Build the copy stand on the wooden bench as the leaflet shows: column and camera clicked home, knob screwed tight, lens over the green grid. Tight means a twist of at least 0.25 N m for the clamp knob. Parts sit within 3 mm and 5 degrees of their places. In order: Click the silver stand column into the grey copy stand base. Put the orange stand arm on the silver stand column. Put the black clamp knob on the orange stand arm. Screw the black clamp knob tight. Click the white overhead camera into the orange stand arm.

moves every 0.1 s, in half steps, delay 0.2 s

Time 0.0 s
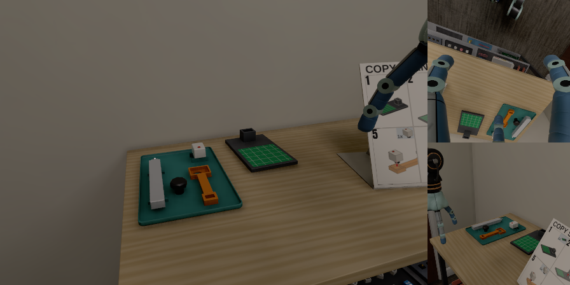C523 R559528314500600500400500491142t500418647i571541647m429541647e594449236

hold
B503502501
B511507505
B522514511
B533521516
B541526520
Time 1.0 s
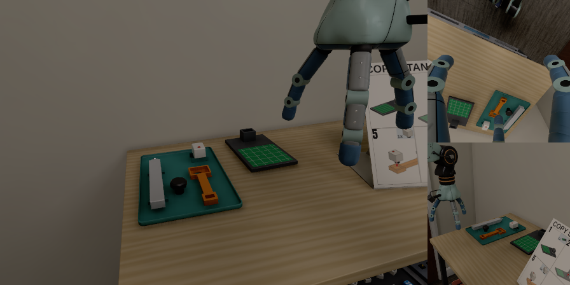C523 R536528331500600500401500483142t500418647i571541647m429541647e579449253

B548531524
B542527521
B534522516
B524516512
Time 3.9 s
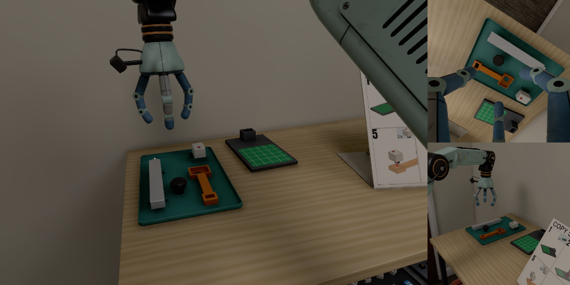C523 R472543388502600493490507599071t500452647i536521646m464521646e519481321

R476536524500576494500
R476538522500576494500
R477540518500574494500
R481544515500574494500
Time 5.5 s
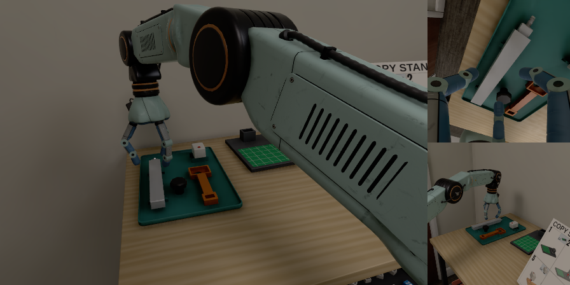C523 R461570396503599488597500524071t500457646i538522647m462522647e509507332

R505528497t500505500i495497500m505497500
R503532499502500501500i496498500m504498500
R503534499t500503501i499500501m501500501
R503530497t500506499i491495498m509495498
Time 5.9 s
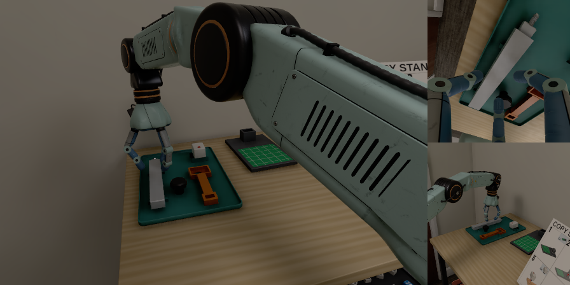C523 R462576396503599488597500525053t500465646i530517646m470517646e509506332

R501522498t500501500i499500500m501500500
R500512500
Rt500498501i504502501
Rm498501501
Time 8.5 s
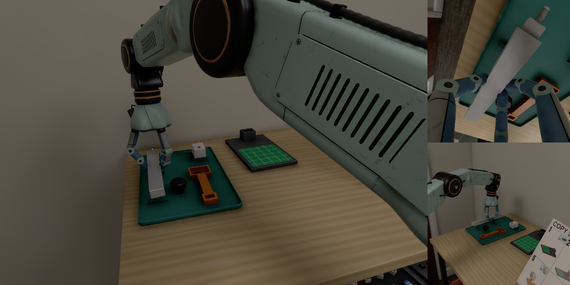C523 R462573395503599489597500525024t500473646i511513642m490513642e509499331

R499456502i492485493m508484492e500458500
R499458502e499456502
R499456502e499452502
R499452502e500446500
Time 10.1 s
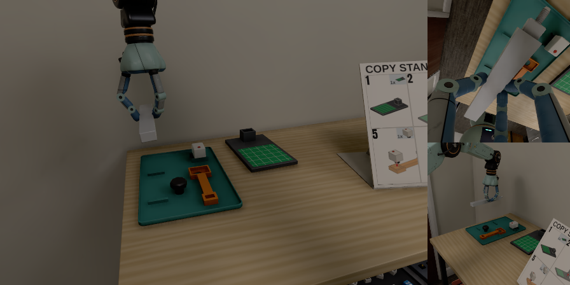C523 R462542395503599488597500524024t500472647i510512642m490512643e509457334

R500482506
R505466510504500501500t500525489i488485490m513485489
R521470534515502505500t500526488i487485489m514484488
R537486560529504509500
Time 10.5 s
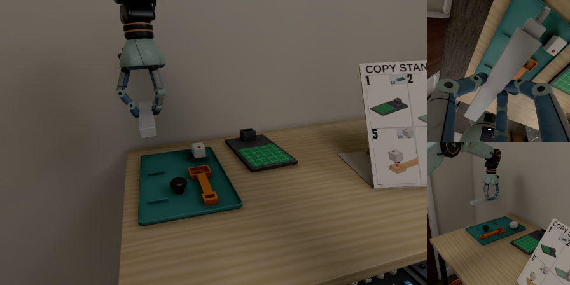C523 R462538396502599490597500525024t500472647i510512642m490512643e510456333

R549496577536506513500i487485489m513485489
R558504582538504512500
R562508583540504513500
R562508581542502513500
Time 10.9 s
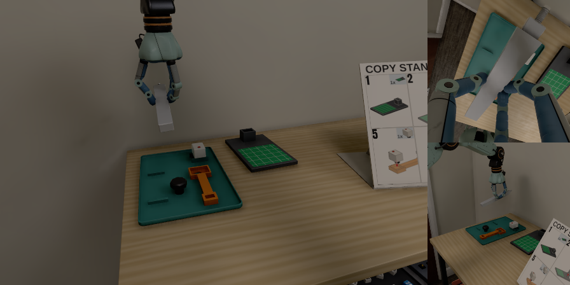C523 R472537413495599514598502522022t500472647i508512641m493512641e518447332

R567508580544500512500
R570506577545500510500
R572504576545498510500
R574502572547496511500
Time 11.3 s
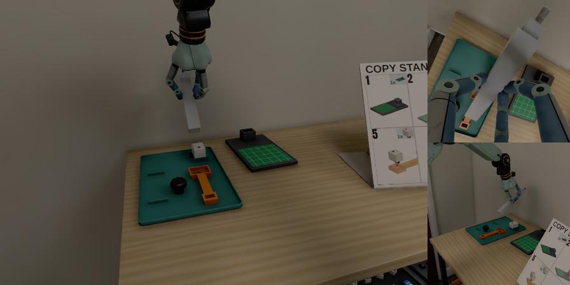C523 R485539429487590541598504522022t500472647i508512641m493512641e524443332

R575504566547496511500
R575504560547496511500
R572502550546494513500
R572502544548492513500
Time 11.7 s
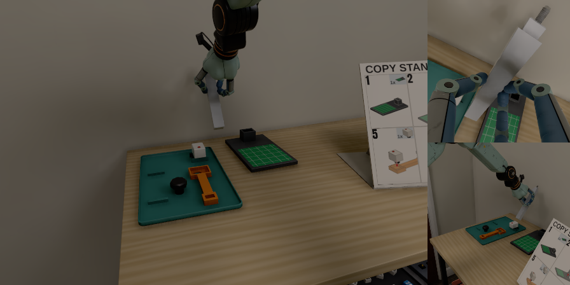C523 R502539446479567571597503526022t500472647i508512641m493512641e535443336

R567504534548492513500
R565508525548492513500
R563514514546492513500
R556522508542492513500
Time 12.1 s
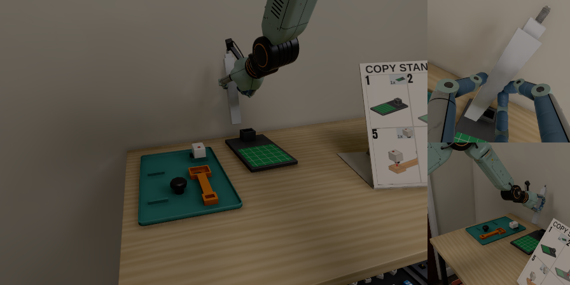C523 R515539454470540586595502532022t500472647i507512641m493512641e541447341

R537528501529496509500
R517530499515498505500
R504518499
R502506501504500501500
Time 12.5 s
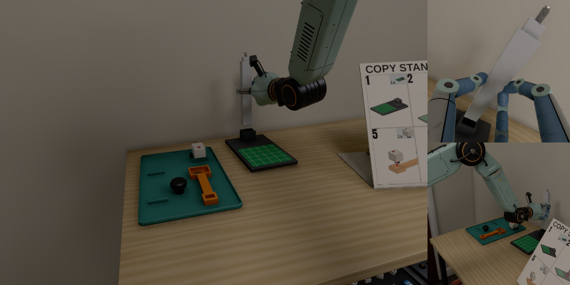C523 R526544455464514592593501537022t500472647i507512641m493512641e550462349

hold
R500500500
hold
R501502498498500499500
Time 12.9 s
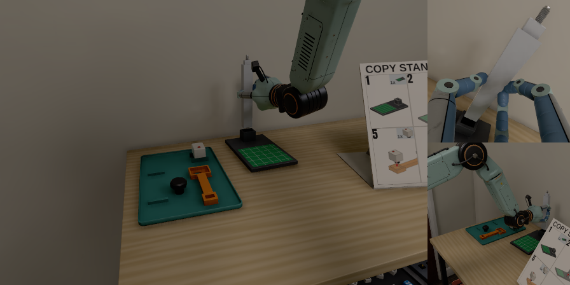C523 R526545455464512592593501537022t500472647i507512641m493512641e550463350

R503502497496500501500
R505502497
R503504499498500499500
R501508498
R500510500
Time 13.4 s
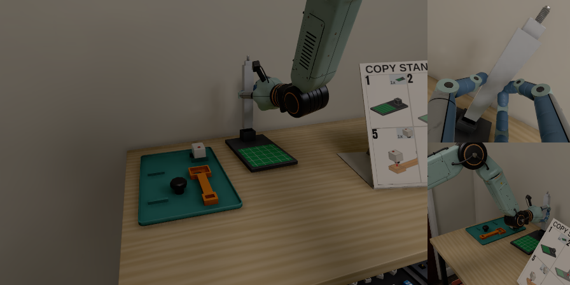C523 R527546454464514592593501536022t500472647i507512641m493512641e550463350

R500510500
R500510500
R500510500
R500510500
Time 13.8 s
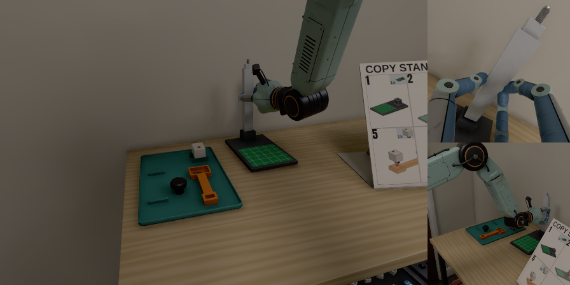C523 R527548454464514592593501537022t500472647i507512641m493512641e550464351

R500510500
R500510500500498500500
R502508501
R502508501500496500500
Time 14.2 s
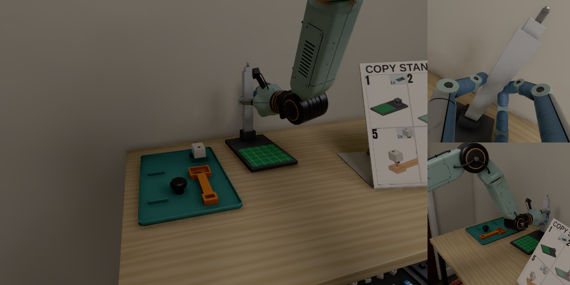C523 R526551454463515592593501537022t500472647i507512641m493512641e550466351

R500510500
R500510500
R500510500500498500500
R500510500
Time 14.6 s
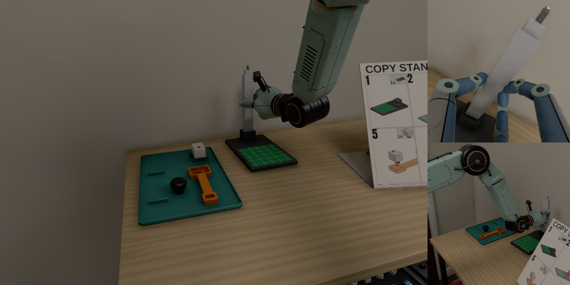C523 R527553454462515591592501539022t500472647i507512641m493512641e551468352

R502510501
R500510500
R500512500
R500512500
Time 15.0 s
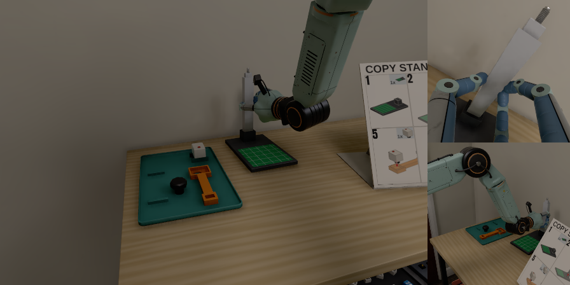C523 R527555454461515591592501539022t500472647i507512641m493512641e551470353

R500512500
R500514500
R500518500
R500522500498500499500
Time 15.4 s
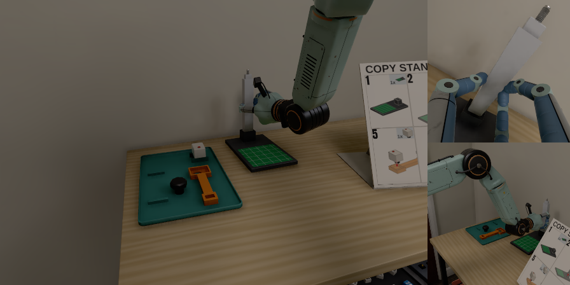C523 R527556454461514591592502539021t500472647i507512641m494512641e551471353

R502520501
R502512501
R499508502
R499502502
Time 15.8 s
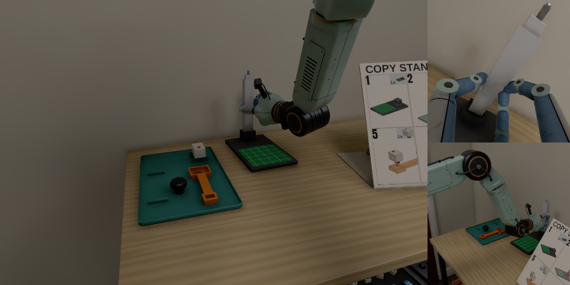C523 R527556454461513591592502539021t500472647i507512641m495512640e551473354

R499498502
R499494502
hold
Ri491486491m511485490
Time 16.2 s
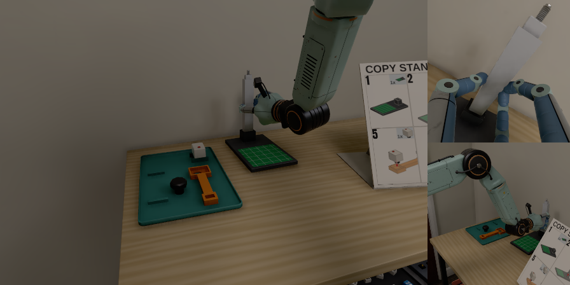C523 R527556454461515591592502539021t500472647i507512641m494512641e551471353

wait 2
Rt500524489i490488492m511487491
R502496501t500514494i500493498m501493498
Rt500499499i516503504m485502504
R503496499t500490500i525508506m475508506
R506496487t500489500i528509506m473509505
R511498472499500497500t500489500i520506503m480506503
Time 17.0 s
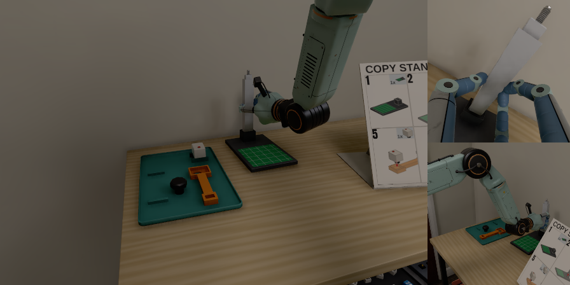C523 R527556454461515591592502539023t500472646i508513641m492513641e551471353

R512496457499498483500t500496500i508501500m492502500
R507494452499496464500t500500501i501499500m499499500
R493498462499492445500t500502500
R478504478497488432500
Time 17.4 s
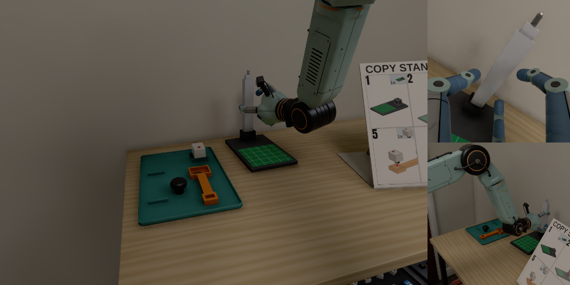C523 R529555449461517591592497540065t500460646i535520647m465520647e552466351

R470508488494484427500
R468508488492478426500
R469508484492474428500
R468508481491470430500
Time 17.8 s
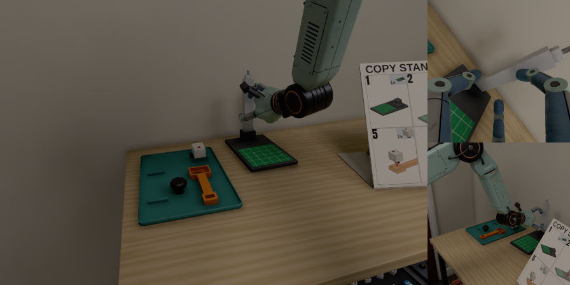C523 R525556443466536587576456548061t500462647i534519647m467519646e548456346

R465508478489466429500
R466510476488462433500
R467510473487458437500
R466510468485456441500
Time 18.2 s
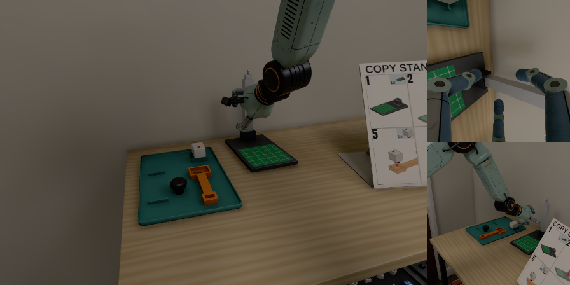C523 R518558438474559577531430564061t500462647i533519647m467519646e542449342

R470506469484460451500
R473506472485466462500
R476506476488468467500
R478506476488468471500
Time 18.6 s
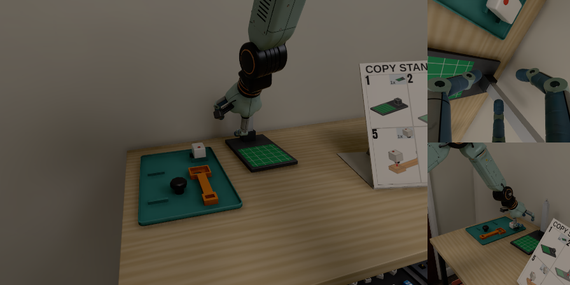C523 R511561432481576562478435573061t500462647i533519647m467519646e537446338

R477506474489470475500
R479504474488470479500
R479504474488470479500
R474506464485460474500
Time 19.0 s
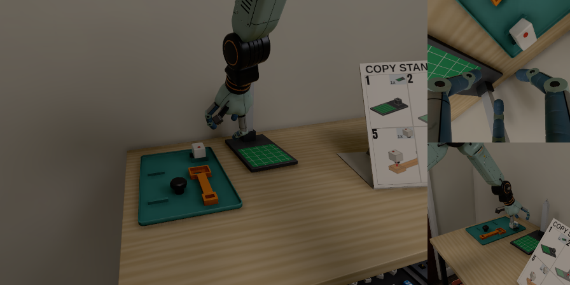C523 R506562426486585551448450569061t500462647i533519647m467519646e533445337

R467508452479446468500
R461508444474438469500
R461508439474436471500
R461510437472434474500
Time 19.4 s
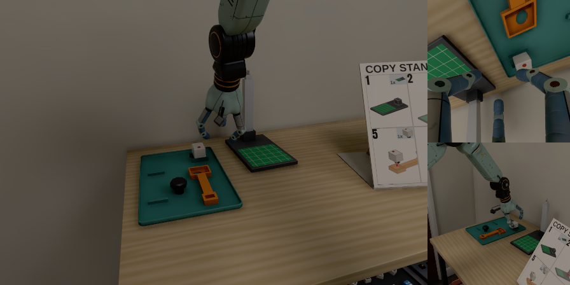C523 R501564417490593536420471552061t500462647i533519647m467519646e529445335

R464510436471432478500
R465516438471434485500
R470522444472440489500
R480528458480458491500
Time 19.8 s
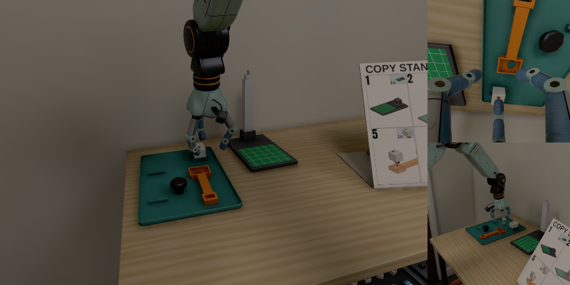C523 R492566403497599512400496508061t500462647i533519647m467519646e523447335

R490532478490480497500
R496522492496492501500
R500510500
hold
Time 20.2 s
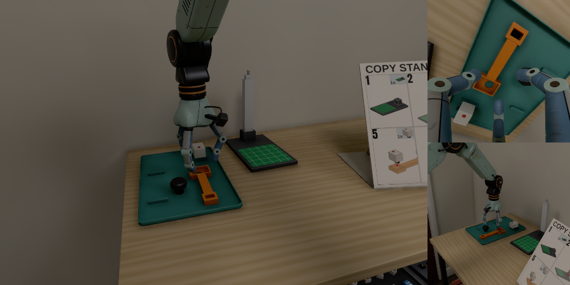C523 R488572393501600497403501477061t500462647i533519647m467519646e519452336

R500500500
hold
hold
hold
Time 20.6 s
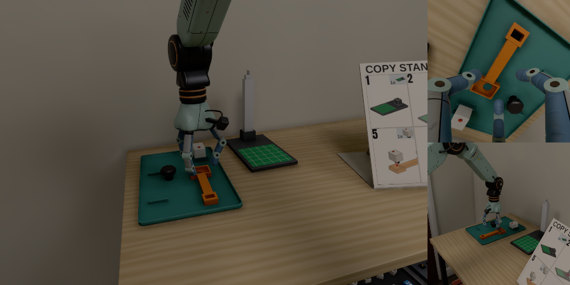C523 R487573393501600496403500476061t500462647i533519647m467519646e519453337

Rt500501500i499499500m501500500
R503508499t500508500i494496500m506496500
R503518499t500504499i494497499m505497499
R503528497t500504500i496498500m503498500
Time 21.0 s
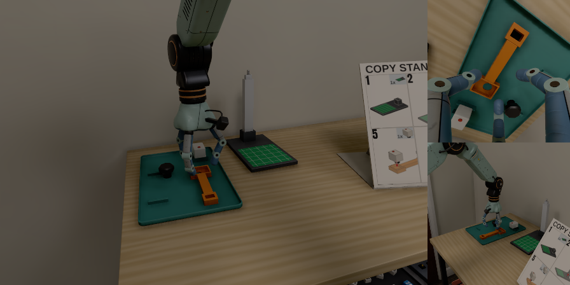C523 R487573393501600497403500476060t500462647i533519647m467519646e519453337

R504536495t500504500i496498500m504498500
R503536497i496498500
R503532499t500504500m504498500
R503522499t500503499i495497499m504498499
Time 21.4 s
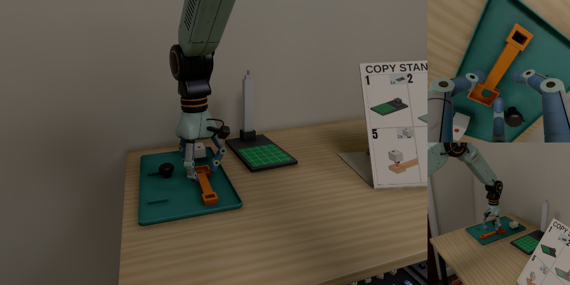C523 R488579392501600496403500476049t500468646i528516646m471516646e518456338

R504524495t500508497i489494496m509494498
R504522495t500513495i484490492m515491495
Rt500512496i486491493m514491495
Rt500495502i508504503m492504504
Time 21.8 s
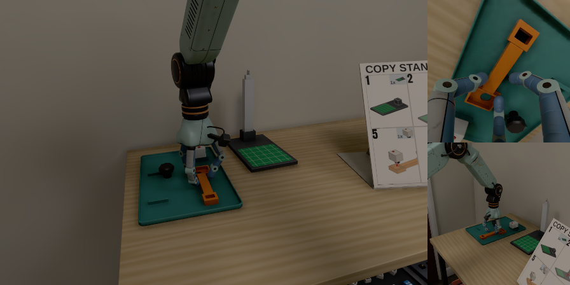C523 R488582392500600498403499476036t500473645i521513645m478513643e518458339

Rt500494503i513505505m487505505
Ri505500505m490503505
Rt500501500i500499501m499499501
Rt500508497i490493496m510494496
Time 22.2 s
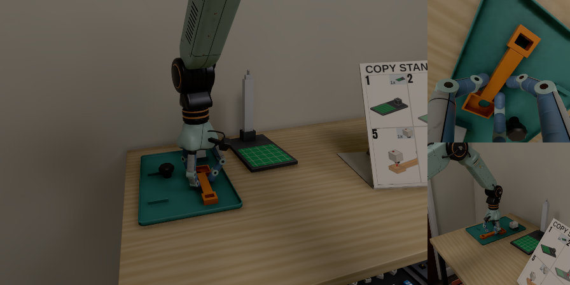C523 R488584392501600497403500476037t500472646i522514646m478513646e517459340

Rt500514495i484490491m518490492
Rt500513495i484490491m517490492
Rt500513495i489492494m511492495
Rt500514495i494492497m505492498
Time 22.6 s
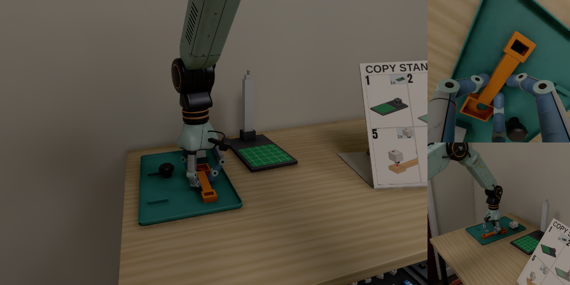C523 R488584392501600497403500476025t500476645i516510644m484510644e517459340

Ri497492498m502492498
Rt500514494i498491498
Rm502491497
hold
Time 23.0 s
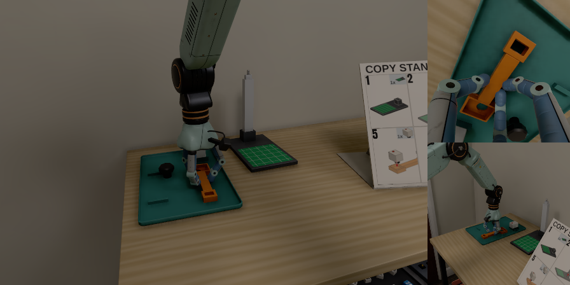C523 R488584392501600497403500476018t500476646i510509643m490509643e517459340

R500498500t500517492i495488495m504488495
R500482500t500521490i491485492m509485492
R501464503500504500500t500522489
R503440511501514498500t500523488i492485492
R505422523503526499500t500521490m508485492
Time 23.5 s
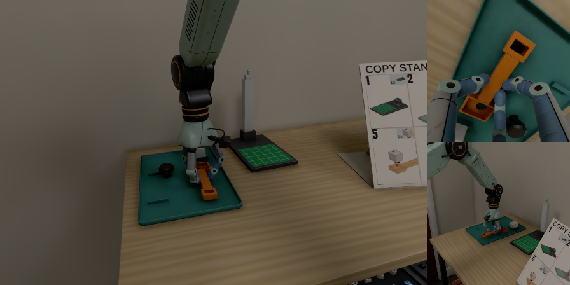C523 R488581392501600496403500476017t500476646i509509643m490508643e517458339

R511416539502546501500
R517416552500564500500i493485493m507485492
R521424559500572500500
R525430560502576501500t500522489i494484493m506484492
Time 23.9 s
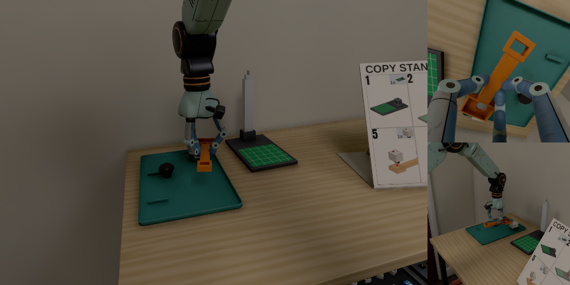C523 R490565398500600498400500503017t500476646i509508643m490508643e521451336

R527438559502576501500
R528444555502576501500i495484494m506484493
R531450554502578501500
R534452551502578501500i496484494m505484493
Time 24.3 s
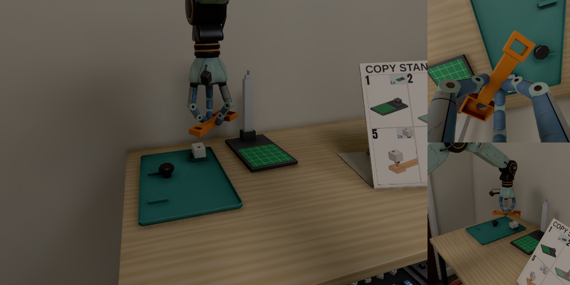C523 R496550412499600499418500558017t500476646i509508643m490508643e526451338

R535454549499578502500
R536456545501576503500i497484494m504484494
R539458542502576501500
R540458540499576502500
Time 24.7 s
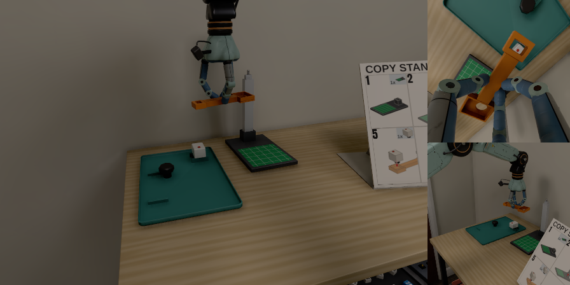C523 R503539423498600500465499594017t500476646i509508643m490508643e530454342

R542458539499578502500t500523488i498484494m503483493
R543462535501578503500
R545464531501576504500
R546466527501578504500
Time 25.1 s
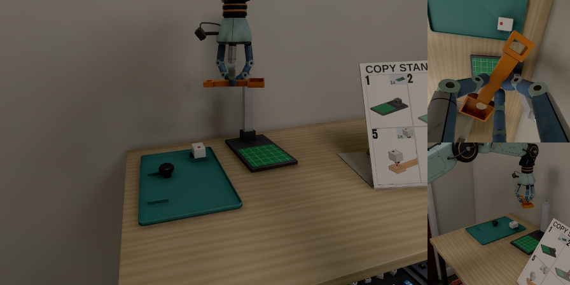C523 R513530432497600502523499597017t500475646i510507643m490507643e535459346

R547468523501576504500
R548472520499574504500m502484494
R548480515499572504500
R543490512499566504500
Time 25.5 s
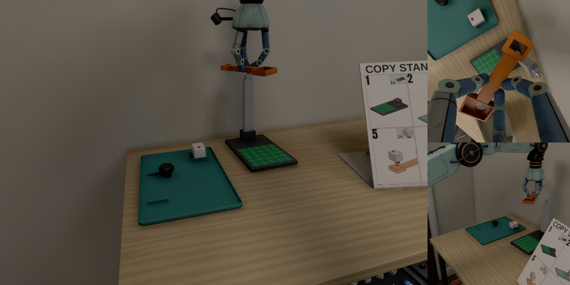C523 R523522437495600504574501568017t500475646i510507643m490507643e540462348

R527504507499544502500
R513518506500522500500
R503514503
hold
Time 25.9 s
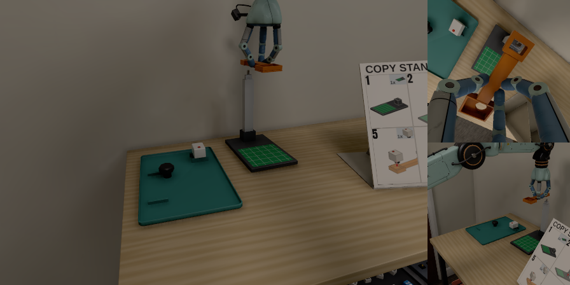C523 R531522440495600505594503533017t500475646i510507643m490507643e544464350

R500500500
hold
hold
R501504503
R503506505502498501500
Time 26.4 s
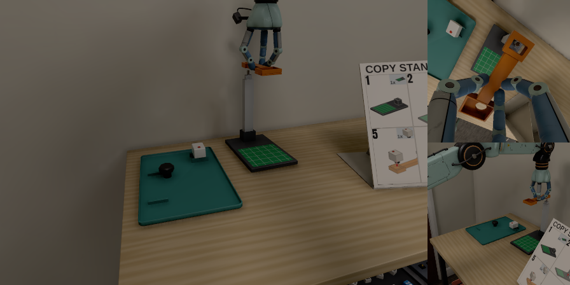C523 R531523440496600505595503531017t500475646i510507643m490507643e544464350

R503508505t500524487i499485495
R501508503500498500500
R499512502
R500512500
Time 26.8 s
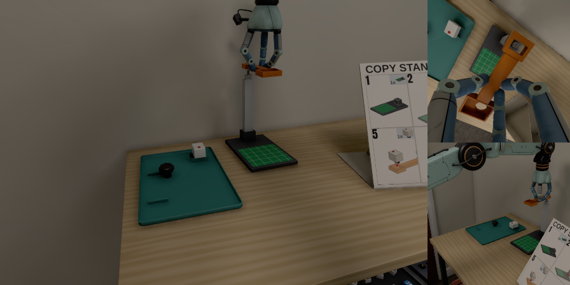C523 R531525441495600506595502532017t500475646i510507643m490507643e545465350

R500508500
R500504500498500499500
hold
hold
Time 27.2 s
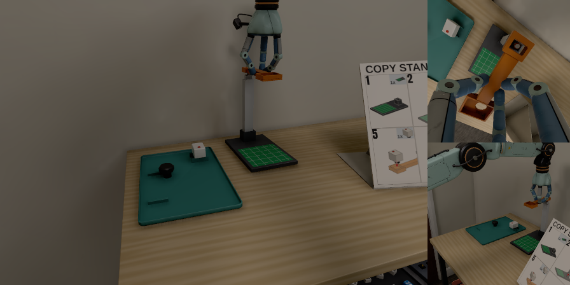C523 R531527441495600506595502533017t500475645i510507643m490507643e545466351

hold
hold
hold
R500502500
R498504499501500498500
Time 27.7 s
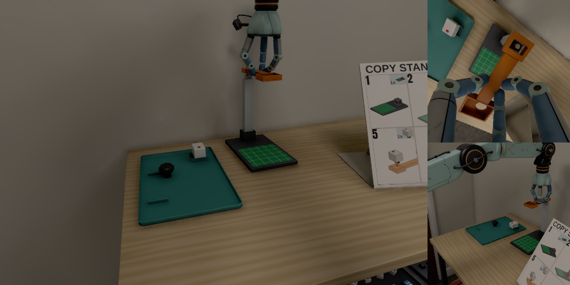C523 R531527441496600505595502532017t500475645i510507643m490507643e544467351

R498506499501500496500
R500508500
R500510500
R500510500
